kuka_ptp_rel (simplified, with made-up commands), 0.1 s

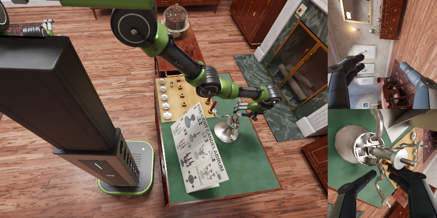R joints 86 38 41 2 -72 -157, 156 -756 972, 24 51 -83, 23 80 56, 26, tips 0 -22 145, 12 21 146, -12 21 147. L joints 14 -19 140 0 -81 0, 501 325 1233, 95 24 -18, -17 -4 -98, 80, tips 0 49 146, 12 -48 147, -12 -48 147. Torso joints 824. Base. Camera -368 -304 1817, 53 -1 -85, 2 -100 2

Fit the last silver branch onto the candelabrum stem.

R: PTP_REL {A1 0.36, A2 0.81, A3 0.08, A4 0.04, A5 -0.89, A6 -0.35}
R: GRIP(26.2)
L: GRIP(79.9)
